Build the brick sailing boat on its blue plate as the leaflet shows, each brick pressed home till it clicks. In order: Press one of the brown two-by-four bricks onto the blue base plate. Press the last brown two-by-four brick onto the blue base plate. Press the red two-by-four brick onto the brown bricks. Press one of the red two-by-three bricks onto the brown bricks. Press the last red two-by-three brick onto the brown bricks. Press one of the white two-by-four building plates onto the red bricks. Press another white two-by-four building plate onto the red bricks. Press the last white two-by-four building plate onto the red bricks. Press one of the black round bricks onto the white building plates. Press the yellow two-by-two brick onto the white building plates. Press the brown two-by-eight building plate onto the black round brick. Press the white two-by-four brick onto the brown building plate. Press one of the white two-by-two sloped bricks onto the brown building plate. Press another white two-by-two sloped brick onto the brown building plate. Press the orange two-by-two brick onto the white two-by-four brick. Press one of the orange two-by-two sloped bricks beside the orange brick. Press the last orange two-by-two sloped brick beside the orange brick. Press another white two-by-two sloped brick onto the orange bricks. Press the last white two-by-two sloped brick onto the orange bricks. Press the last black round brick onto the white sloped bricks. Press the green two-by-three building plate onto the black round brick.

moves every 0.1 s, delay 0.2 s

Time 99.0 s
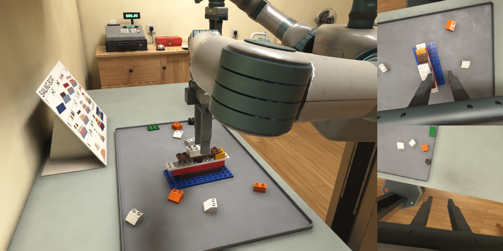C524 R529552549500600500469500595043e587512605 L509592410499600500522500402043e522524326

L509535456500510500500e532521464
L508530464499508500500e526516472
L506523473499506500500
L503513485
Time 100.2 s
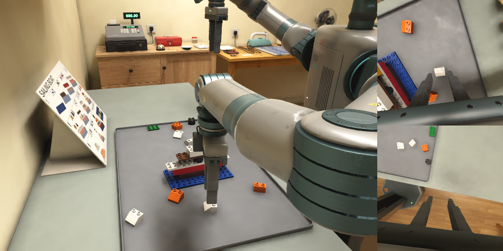C524 R529552549500600500469500595043e586512605 L513610387499600500503500400043e538536306

L501524500
L501514499
hold
L501501500
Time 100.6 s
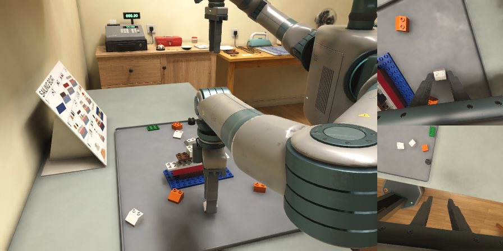C524 R529552549500600500469500595043e586512605 L513619387500600500502500400043e537541306

L501499500500500500460
L501499500500500500460
L501499500500500500469
hold
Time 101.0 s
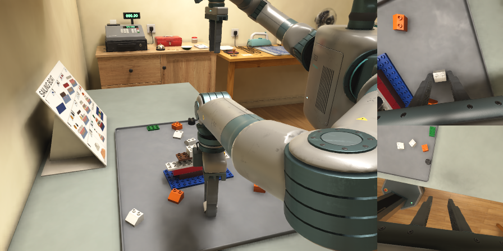C524 R529552549500600500469500595043e586512605 L513620387500600500502500400031e537541306

L500497500
L495486501501499500500
L488473503501498500500
L476464509500495500500
L466461515499493500500
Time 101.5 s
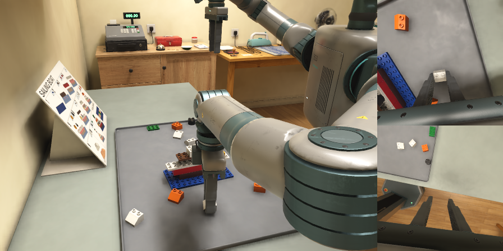C524 R529552549500600500469500595043e586512605 L512618387500600500503500400031e537541306

L460463525500490500500e472478529
L460465532500489500500e469477535
L468469541500488501500
L478473548500488501500
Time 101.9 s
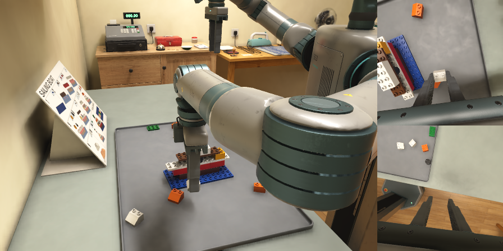C524 R528552549500600500469500595043e586512605 L499604395501600500514500401031e529532315

L490480554500488501500
L499487554500489501500
L504499543500492500500
L505508528501495500500
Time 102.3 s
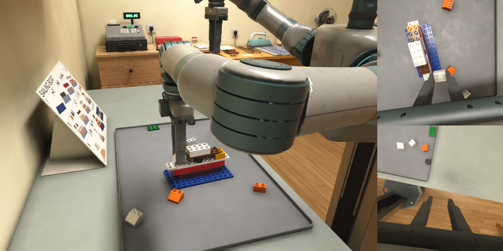C524 R529552549500600500469500595043e587512605 L493596412500600500528500404031e518527331

L504510513501497500500
hold
hold
hold
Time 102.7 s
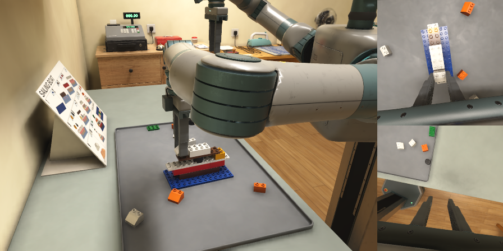C524 R529552550500600500469500595043e587512605 L495598420500600500532500405031e514528337

hold
L502503501
L504506503e498501503
L504506502
L503502499
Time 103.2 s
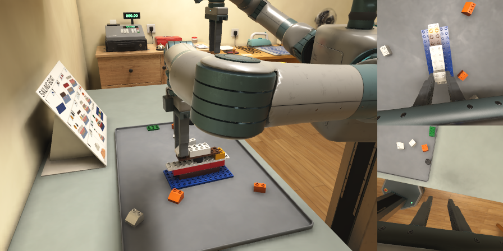C524 R529552549500600500469500595043e587512605 L495599420500600500532500405031e514529338

L503501496
L503501495
L502501496
L501502498
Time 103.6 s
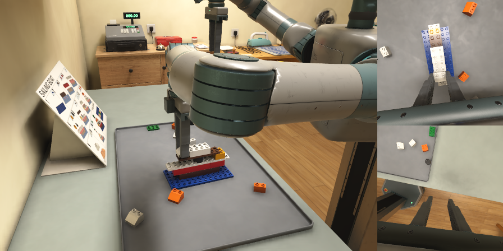C524 R529552550500600500469500595043e587512605 L495600420500600500532500405031e514528337

L500505500
L500508500
L500509500
hold
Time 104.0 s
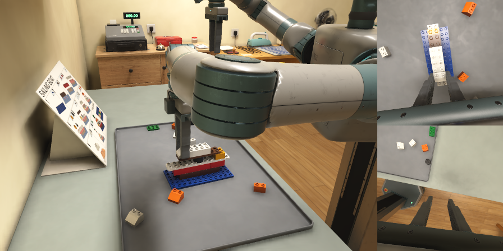C524 R529552549500600500469500595043e587512605 L496601420500600500532500405031e514529337

hold
L501502500
L501500500500500501512
L501499500
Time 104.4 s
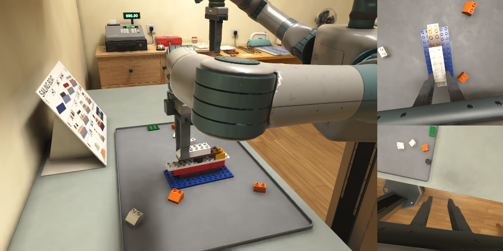C524 R529552549500600500469500595043e586512605 L496601420500600500532500405031e514529337

hold
L501498499
L501496498
L500484497
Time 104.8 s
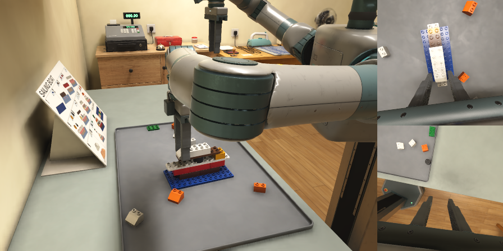C524 R529552550500600500469500595043e587512605 L495601420500600500532500405043e514529337

L498471494500498500500
L489466483500493500500
L481472469500488500500e513488481
L474488457500483500500e517495473
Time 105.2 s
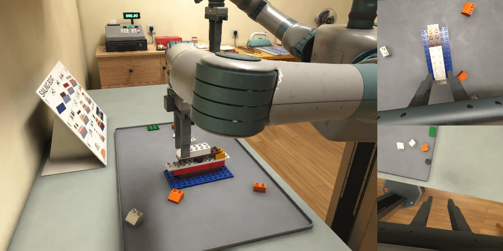C524 R529552549500600500469500595043e587512605 L495597420500600500533500406043e515527337

L471503450500481500500
L470515449500481500500
L470521451500481500500
L471526453500482500500
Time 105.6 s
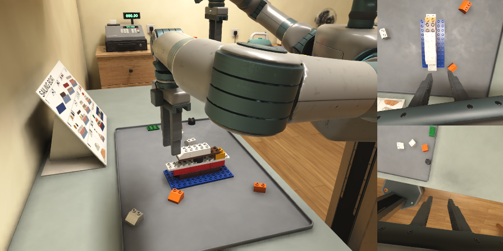C524 R529552549500600500469500595043e587512605 L486592405500600500551500414043e521525326

L471529453500482501500
L472530455500483501500e509516486
L474529457499483501500e507513490
L479525465499486500500
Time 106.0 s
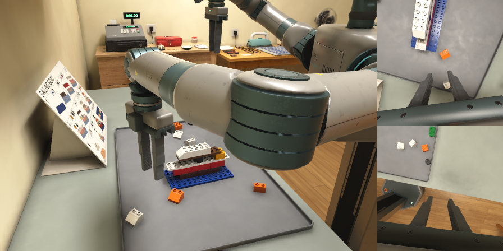C524 R529552549500600500469500595043e587512605 L476599391501600501567500425043e524530321

L484519473499490501500
L491510485500494501500
L497504493
hold
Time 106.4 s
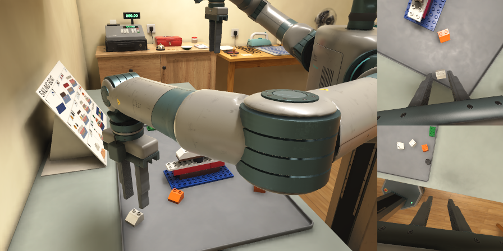C524 R529552549500600500469500595043e587513605 L467609378500600500579500439043e527535317

hold
hold
hold
hold
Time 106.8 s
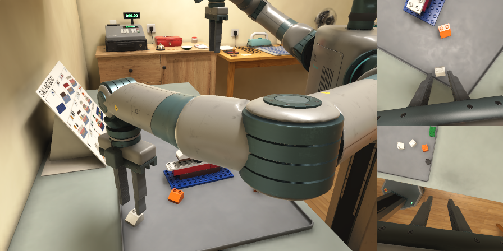C524 R529552549500600500469500595043e587513605 L467610377500600500580500440043e527535317

L501499501
hold
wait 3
L502507500500500500496
L502515500
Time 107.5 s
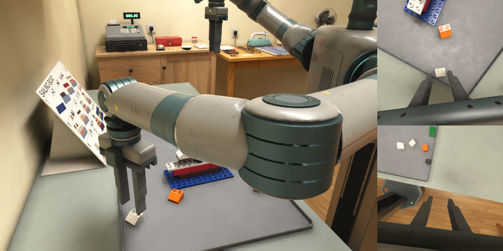C524 R529552549500600500469500595043e587513605 L467610377500600500580500440043e527535317

L502522500
L501522500
L501518500
L501514500
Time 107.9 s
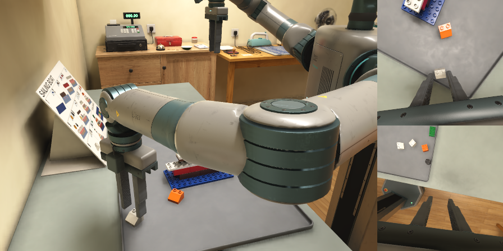C524 R529552549500600500469500595043e587513605 L467614377500600500580500440039e527537317

L501508499
L501503499
hold
L501499500500500500461
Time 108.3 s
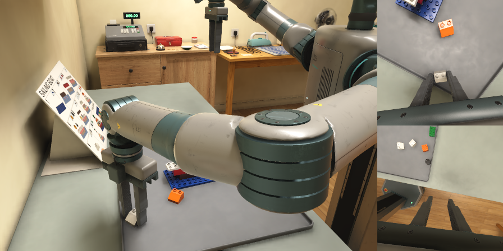C524 R529552549500600500469500595043e587513605 L467620377500600500580500440039e526540317

hold
hold
hold
hold
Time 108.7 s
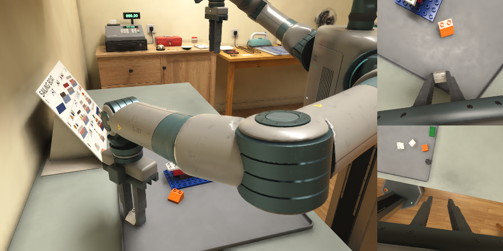C524 R529552549500600500469500595043e587513605 L467620377500600500580500440031e526540317

hold
L504483503500496500500
L509467507500489500500e500482501
L517453516500477500500
L525449523500466500500
L530452529500458500500
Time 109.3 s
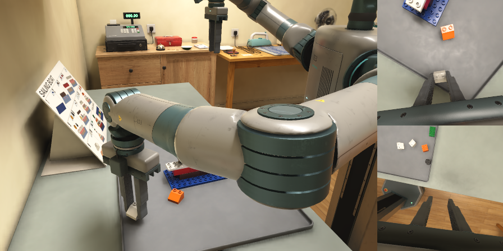C524 R528552549500600500469500595043e587513605 L468614379500600500584500446031e527538317

L533455532500455500500
L533461533500453499500e495475510
L534465533501452499500e494474513
L534469533501452499500
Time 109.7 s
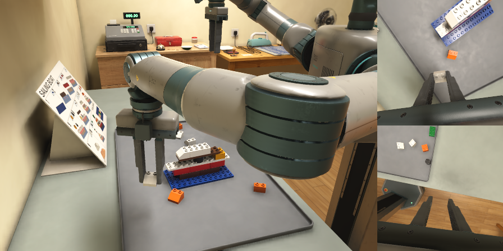C524 R529552549500600500469500595043e587512605 L480596390499600500600501499031e527527319

L535472533501452499500
L535474533500452499500
L534477533500452499500e492477519
L534481533500452500500e493474520
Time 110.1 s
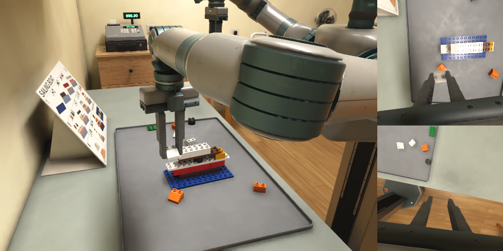C524 R529552549500600500469500595043e587512605 L492586402500600500584500554031e525519323

L534485533501452500500e494475520
L535489533501451500500e493477523
L534494533501451499500e492478525
L534503533501452499500
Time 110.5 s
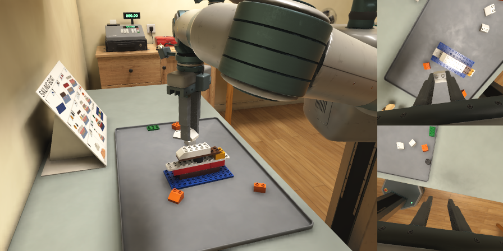C524 R529552549500600500469500595043e587512605 L503580413499600500541501591031e523510330

L533513532501453499500
L530529528501459500500
L524542522501466500500
L516545513501478500500
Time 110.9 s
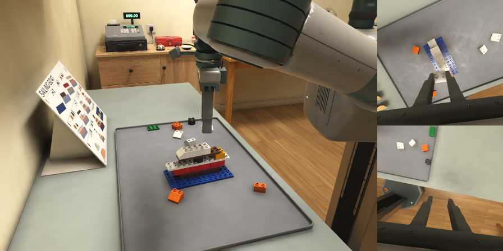C524 R529552550500600500469500595043e586512605 L515584424500600500487500599031e519504340

L509539506
L504523501501496500500
L502511500
hold
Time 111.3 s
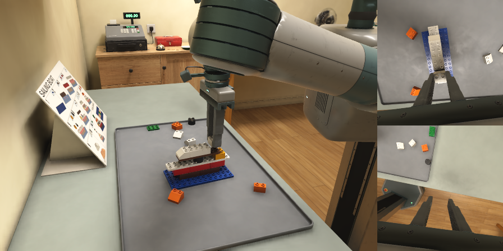C524 R529552549500600500469500595043e586512605 L519597428500600500468500595031e515509345

hold
hold
hold
hold
L500499498
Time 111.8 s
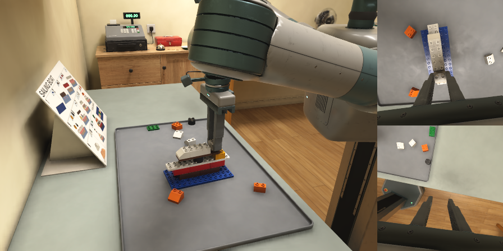C524 R529552549500600500469500595043e587512605 L519599428500600500468500595031e514511345

hold
L500499498
hold
hold
L500503497
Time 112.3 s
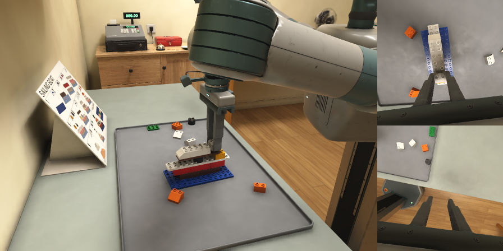C524 R529552549500600500469500595043e587512605 L518599428500600500468500595031e514511345

L499506496
L498505497
hold
L499500501499500500500
L499500503
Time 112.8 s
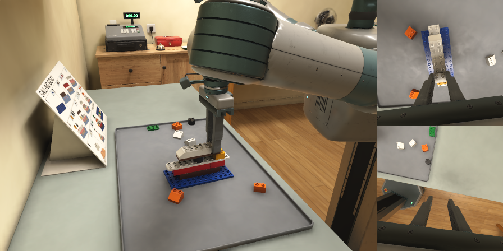C524 R529552549500600500469500595043e587512605 L518600427500600501468500595031e514512344

L499501502
L501502500
L502505498e500500500
L502508498
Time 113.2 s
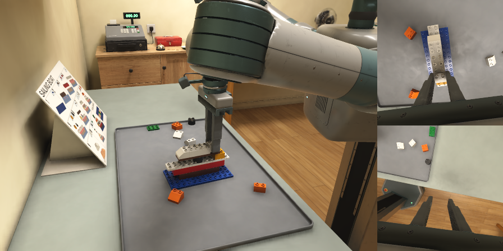C524 R529552550500600500469500595043e586512605 L517600428500600499468501595031e514512346

L502508498
hold
hold
R493510490500498500500 L502502498
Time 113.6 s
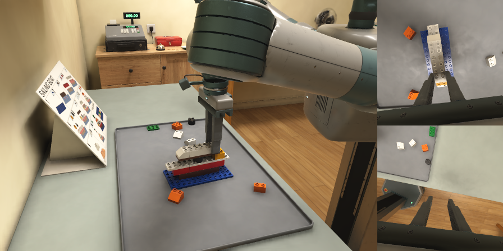C524 R529552550500600500469500595043e586512605 L518601428500600500468500595031e514512346

R485522481500496500500 L502499498500500500512
R476535471500493500500
R472541466500492500500 L501495498
R471544464500492500500e461497483 L502481496
R470546463500492501500 L503465491
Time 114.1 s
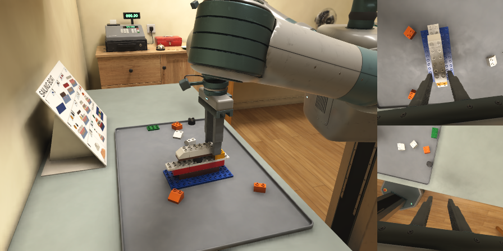C524 R524558545500600500466500594043e581512603 L518601428500600500468500595043e514512346

R470546463500491501500 L506453479
R470546463500491501500 L509449466
R470545462499491501500 L512450455
R469545462499491501500e455509472 L513453449
